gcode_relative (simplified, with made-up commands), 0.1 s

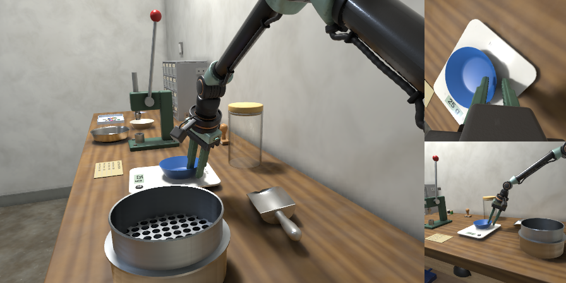R 612 67 905, 44 5 -90, -78 -47 -41, 22. Camera -53 242 1166, 91 -30 -27, -32 -95 -2

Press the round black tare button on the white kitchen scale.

G91 G1 X-1.7 Y10.6 Z8.1 A-0.1 B0.9 C1.0 S21.5
